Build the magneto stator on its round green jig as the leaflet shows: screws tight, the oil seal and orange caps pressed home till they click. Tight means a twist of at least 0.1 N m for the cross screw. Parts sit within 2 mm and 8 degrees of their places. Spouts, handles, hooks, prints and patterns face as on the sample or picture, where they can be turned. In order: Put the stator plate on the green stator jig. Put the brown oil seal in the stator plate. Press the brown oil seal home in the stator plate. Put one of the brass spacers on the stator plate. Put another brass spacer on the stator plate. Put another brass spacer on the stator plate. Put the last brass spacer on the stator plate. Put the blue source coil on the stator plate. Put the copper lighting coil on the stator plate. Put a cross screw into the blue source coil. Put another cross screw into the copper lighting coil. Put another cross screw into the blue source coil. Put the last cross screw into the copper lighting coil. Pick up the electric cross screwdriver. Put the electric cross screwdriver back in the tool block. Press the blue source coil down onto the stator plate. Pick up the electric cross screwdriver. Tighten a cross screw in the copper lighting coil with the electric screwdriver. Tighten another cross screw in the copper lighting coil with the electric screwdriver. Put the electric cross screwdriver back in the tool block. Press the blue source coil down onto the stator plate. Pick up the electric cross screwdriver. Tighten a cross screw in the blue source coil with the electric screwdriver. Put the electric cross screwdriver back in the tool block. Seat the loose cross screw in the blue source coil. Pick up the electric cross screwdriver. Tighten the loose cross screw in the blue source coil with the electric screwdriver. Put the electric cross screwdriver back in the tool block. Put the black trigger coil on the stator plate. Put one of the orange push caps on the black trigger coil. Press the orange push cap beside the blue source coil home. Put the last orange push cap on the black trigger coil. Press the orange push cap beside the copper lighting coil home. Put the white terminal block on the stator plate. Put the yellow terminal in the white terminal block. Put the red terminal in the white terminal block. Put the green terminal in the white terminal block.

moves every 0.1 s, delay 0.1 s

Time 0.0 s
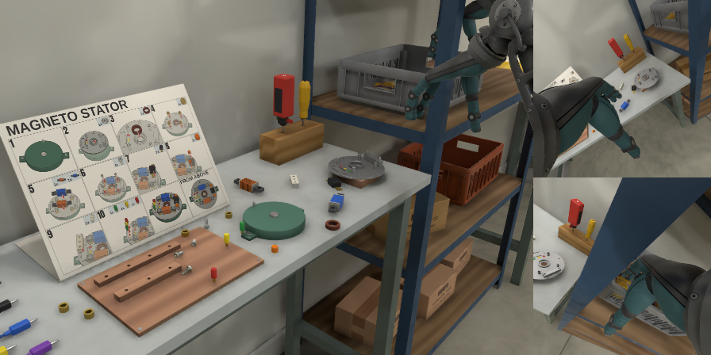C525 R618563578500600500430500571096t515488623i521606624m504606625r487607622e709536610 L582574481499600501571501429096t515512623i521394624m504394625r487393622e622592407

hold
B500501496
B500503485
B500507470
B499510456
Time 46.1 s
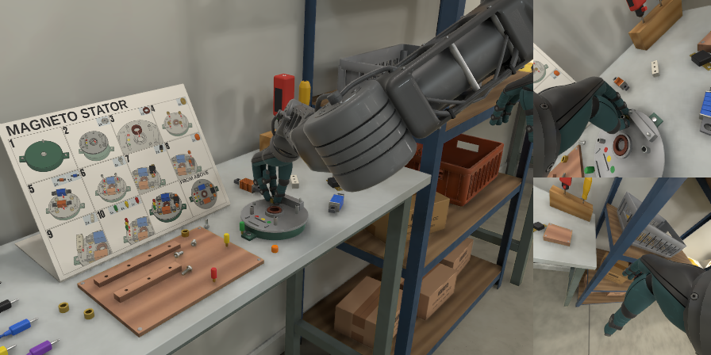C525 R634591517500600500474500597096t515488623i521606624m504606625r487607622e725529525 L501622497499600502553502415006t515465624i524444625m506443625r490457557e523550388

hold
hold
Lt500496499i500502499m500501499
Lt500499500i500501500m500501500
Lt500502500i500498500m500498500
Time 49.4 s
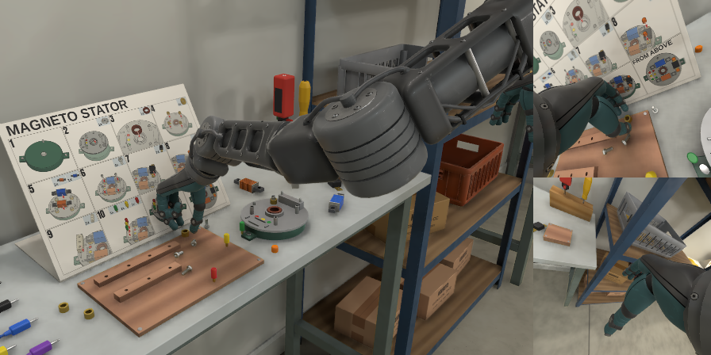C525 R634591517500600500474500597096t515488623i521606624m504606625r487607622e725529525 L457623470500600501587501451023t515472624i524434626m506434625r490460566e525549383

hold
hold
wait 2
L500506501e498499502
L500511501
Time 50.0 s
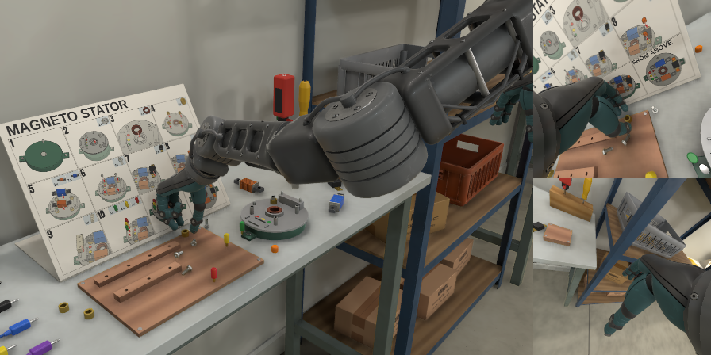C525 R634591517500600500474500597096t515488623i521606624m504606625r487607622e725529525 L457623470499600501587501450023t515472624i524434626m506434625r490460566e524549383

L500508501
L500503501
hold
L500500500
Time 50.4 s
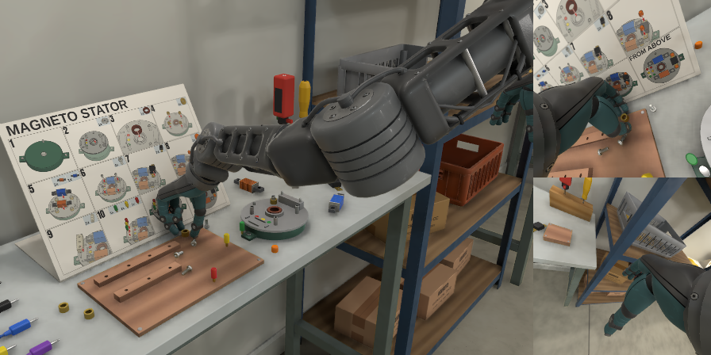C525 R634591517500600500474500597096t515488623i521606624m504606625r487607622e725529525 L457626471500600501587501450023t515472624i524434626m506434625r490460566e524550384

Lt500495500i500506500m501505500
hold
Lt500495500i500506500m500505500
Lt500495500i500506500m500505500
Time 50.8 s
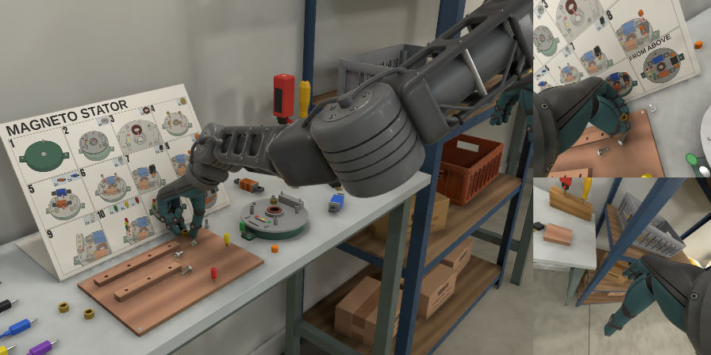C525 R634591517500600500474500597096t515488623i521606624m504606625r487607622e725529525 L457626471500600501587501450013t515467624i524440626m507439625r490460566e524550384

Lt500496500i500506500m500505500
Lt500495500i500506500m500505500
Lt500498499i499502499m500501499
Lt500493497i499503498m500502498r500500499
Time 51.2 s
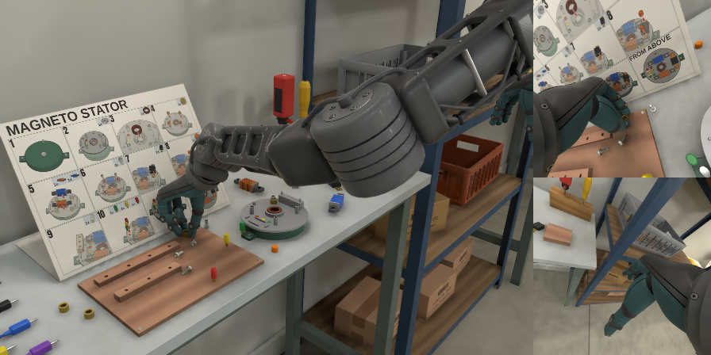C525 R634591517500600500474500597096t515488623i521606624m504606625r487607622e725529525 L457626471499600501587501450007t515466625i524445626m507442626r490460566e524550384

Lt501491497i499503498m500503498r500500497
Li499504499
Lr500500497
Lt501493498m499504498r500500497
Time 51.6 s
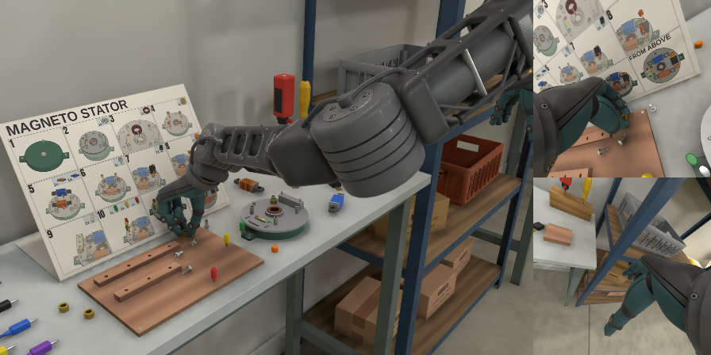C525 R634591517500600500474500597096t515488623i521606624m504606625r487607622e725529525 L457626471500600501587501450006t515464624i524444626m507442625r490460563e524550384

Li499505498
L500498500r500500497
L501489500
L502479501
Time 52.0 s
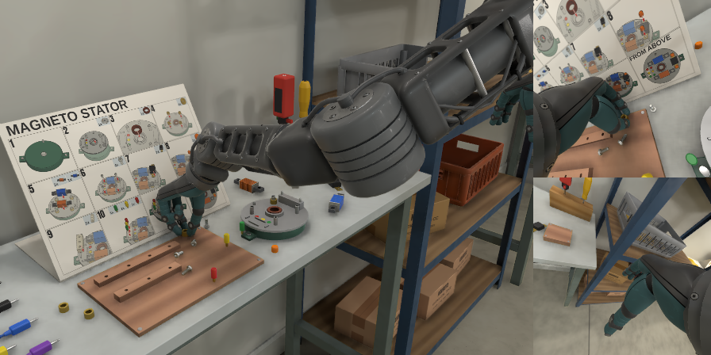C525 R634591517500600500474500597096t515488623i521606624m504606625r487607622e725529525 L457624471499600501587501450006t515464624i524444626m506442625r490460559e524549383

L507472503m500503499r500499499
L514471507
L526477512500499500500
L536486516r500499499
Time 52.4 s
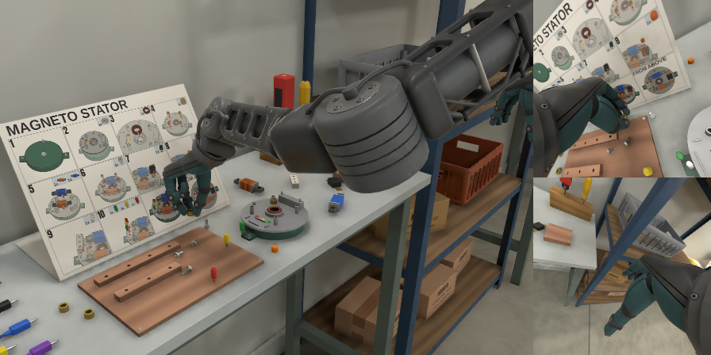C525 R633591517500600500474500597096t515488623i521606624m504606625r487607622e725529525 L464613473499600501587501451006t515464624i524444626m506442625r490459558e525547380

L542494519500499500500e503505500
L544499521500499500500e501505504
L543501520500499500500e501507507
L540503518500499499500e501509508
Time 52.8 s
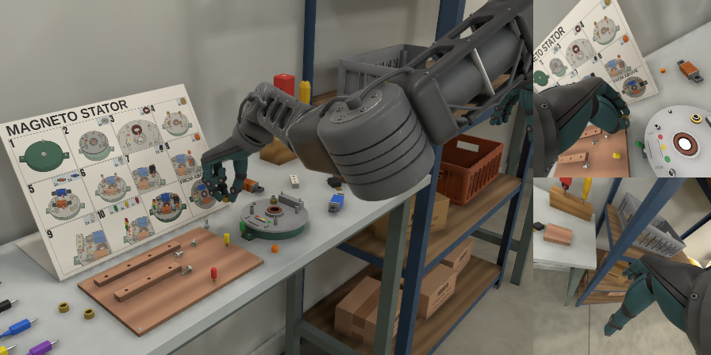C525 R633591517500600500474500597096t515488623i521606624m504606625r487607622e724529525 L482612481499600501588501452006t515464624i524444626m506442625r490458558e526550381

L527510512500499499500e501509507
L513515506e502508506
L504511502
hold
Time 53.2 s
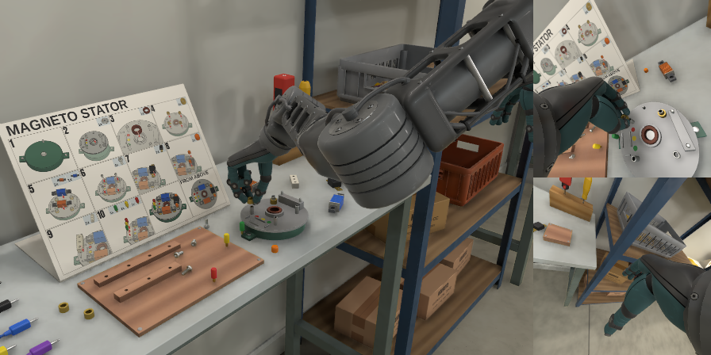C525 R634591517500600500474500597096t515488623i521606624m504606625r487607622e724529525 L490616485500600500588501453006t515464624i524444626m506442625r490458558e527553383

hold
hold
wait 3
L500501501500500501500
L501503502
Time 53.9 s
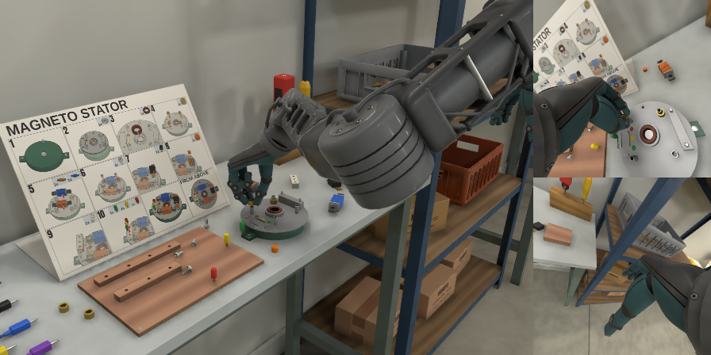C525 R634591517500600500474500597096t515488623i521606624m504606625r487607622e725529525 L490617485499600501588501453006t515464624i524444626m506442625r490458558e527553383

L501504502
L500503501
L500503500
L500504499
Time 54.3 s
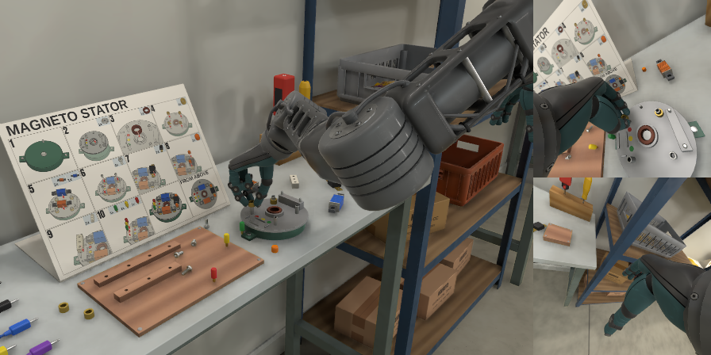C525 R634591517500600500474500597096t515488623i521606624m504606625r487607622e725529525 L490618485499600501588501453006t515464624i524444626m506442625r490458558e527554384

L500506500
L500507500
L500507500
L500506500
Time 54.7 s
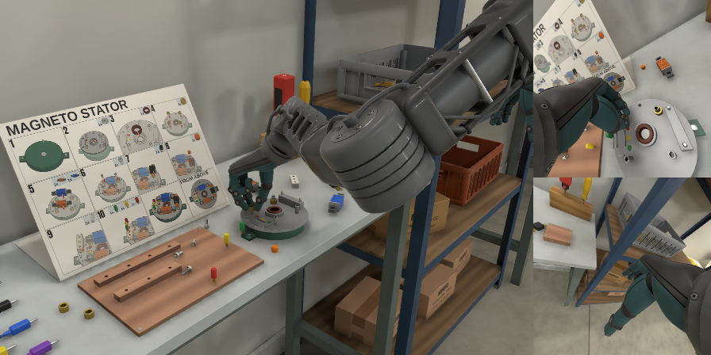C525 R634591517500600500474500597096t515488623i521606624m504606625r487607622e725529525 L490621485499600501588501453006t515464624i524444626m506442625r490458558e528555384

L500504500
hold
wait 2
Lt500496499i499502499m500502499
Lt501500500i500501500m500501500
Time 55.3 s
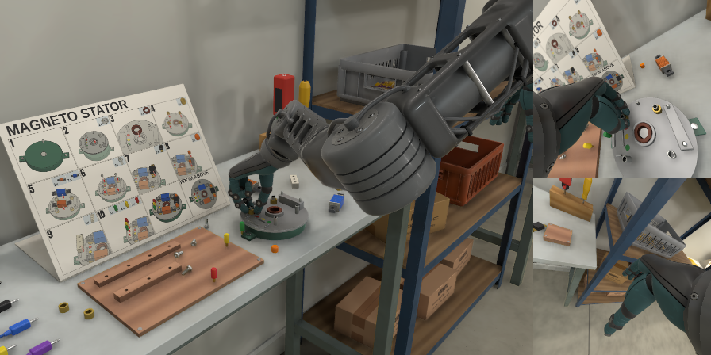C525 R634591517500600500474500597096t515488623i521606624m504606625r487607622e725529525 L490622485499600501588501453006t515464624i524444626m506442625r490458558e528556385

Lt500502500i500498500m500498500
Lt500504500i500496500m500495500
Lt500507500i501490500m500492500r500501502
Lt500506500i500491500m500494500r500501505
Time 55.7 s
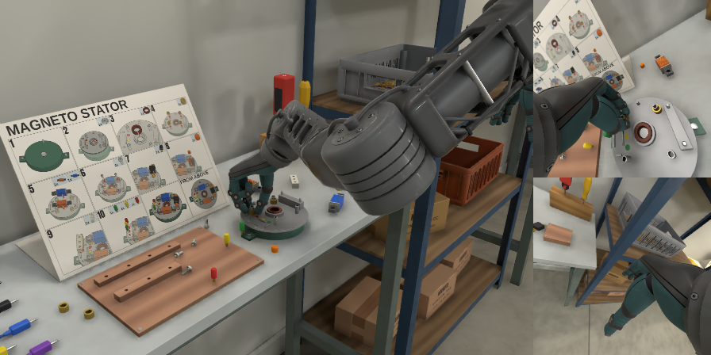C525 R634591517500600500474500597096t515488623i521606624m504606625r487607622e725529525 L490622485499600501588501453013t515468624i524441626m506439625r490458558e528556385

Lt500503500i500495500m500497500r500501506
Li499499500r500501505
Lr500501504
Lr500500502
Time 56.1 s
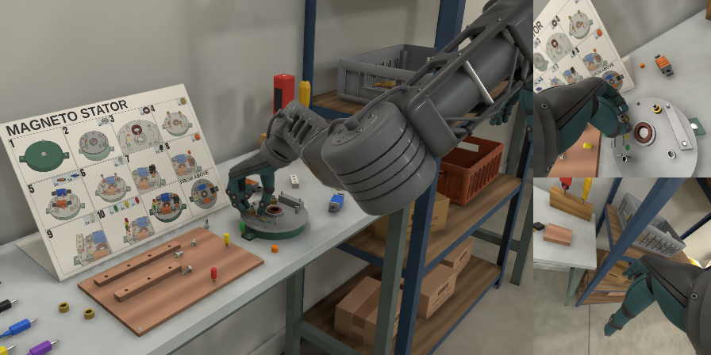C525 R634591517500600500474500597096t515488623i521606624m504606625r487607622e725529525 L490622485499600501588501453023t515472624i524434626m506434625r490460564e528556385

L499494499
L498483497
L490478489500499501500
L479483476500498500500
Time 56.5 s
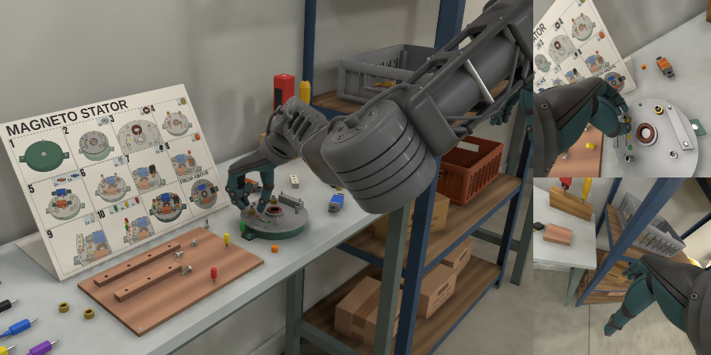C525 R634591517500600500474500597096t515488623i521606624m504606625r487607622e725529525 L489617484499600501588502453023t515472624i524434626m506434625r490460566e527553382

L471491465500497500500
L468497461500496500500
L467500460500496500500e509492480
L466500459500496500500
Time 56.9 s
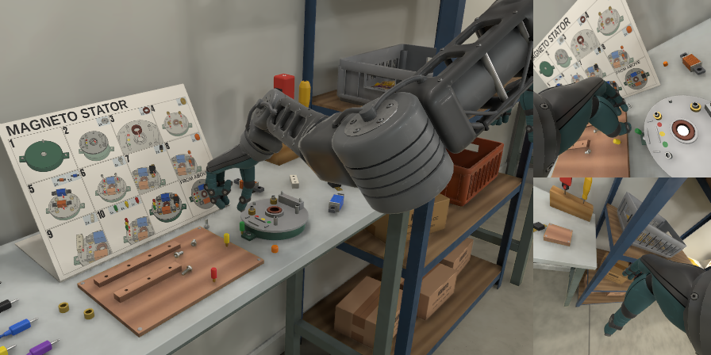C525 R634591517500600500474500597096t515488623i521606624m504606625r487607622e725529525 L477614470499600501591502457023t515472624i524434626m506434625r490460566e531549373

L465500459500496500500
L466501459499496500500
L466500460499496500500e509501491
L466500461500496500500e510505493
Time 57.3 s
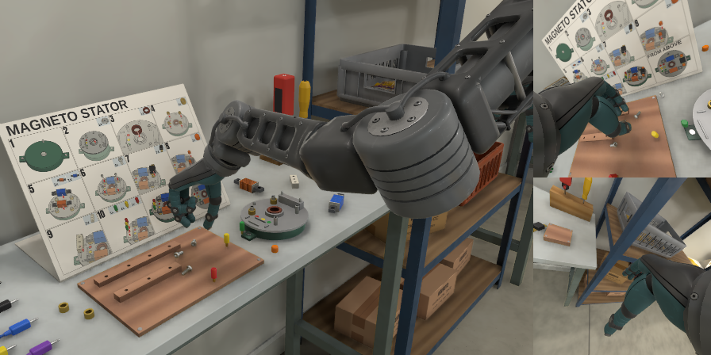C525 R634591517500600500474500597096t515488623i521606624m504606625r487607622e725529525 L462614453499600500593501462023t515472624i524434626m506434625r490460566e535548367

L467500460500497500500e507503495
L467500460500497500500
L466500460500496501500e504505500
L466500460500496501500e502506502
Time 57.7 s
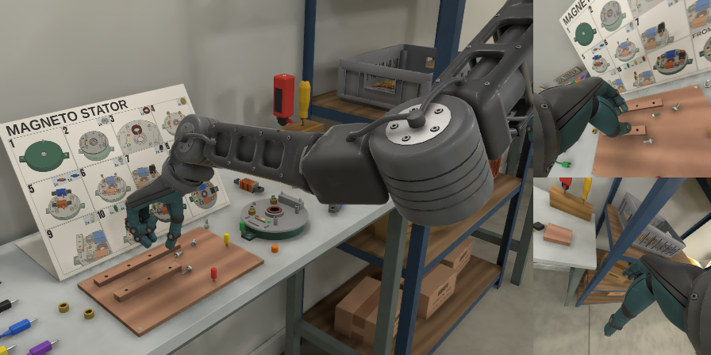C525 R634591517500600500474500597096t515488623i521606624m504606625r487607622e725529525 L447613436499600501594501467023t515472624i524434626m506434625r490460566e537549366

L468501461500496500500
L467501461500496500500
L470507465500497500500
L477517472499498500500
